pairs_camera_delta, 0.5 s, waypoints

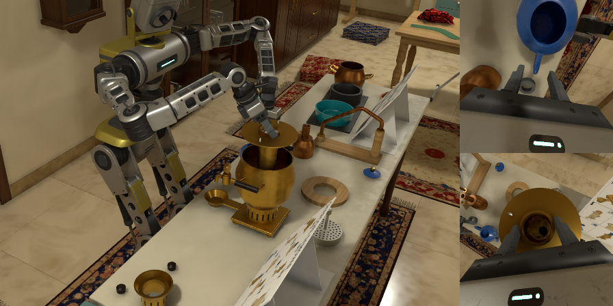R 118 -75 1489, 52 67 53, 18 52 -83, 68. L 130 -73 1969, -6 85 53, -88 -29 37, 48. Base. Camera 1056, 5 -85 -52

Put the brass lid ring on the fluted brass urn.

R: position x=-2 y=+37 z=+22 rotation rx=+0.0 ry=-0.1 rz=+0.1 grip=-10 | L: position x=+0 y=+0 z=+0 | base forward=+0 left=+0 turn_left=+0.0
